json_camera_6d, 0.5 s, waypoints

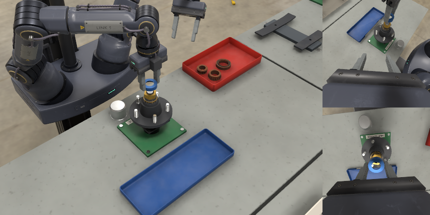R -37 -79 1169, 1 72 70, 76 -46 45, 46. L 77 -246 1274, -19 98 11, -95 -21 22, 58. Base. Camera 994, -1 -71 -70
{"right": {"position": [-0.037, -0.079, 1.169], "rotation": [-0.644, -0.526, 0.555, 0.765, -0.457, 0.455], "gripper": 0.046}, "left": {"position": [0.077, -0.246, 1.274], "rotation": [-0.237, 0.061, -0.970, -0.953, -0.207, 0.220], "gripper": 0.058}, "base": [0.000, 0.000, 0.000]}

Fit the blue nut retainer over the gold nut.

{"right": {"position": [-0.036, -0.073, 1.177], "rotation": [-0.644, -0.526, 0.555, 0.765, -0.460, 0.451], "gripper": 0.036}, "left": {"position": [0.077, -0.246, 1.274], "rotation": [-0.238, 0.063, -0.969, -0.953, -0.207, 0.220], "gripper": 0.058}, "base": [0.000, 0.000, 0.000]}
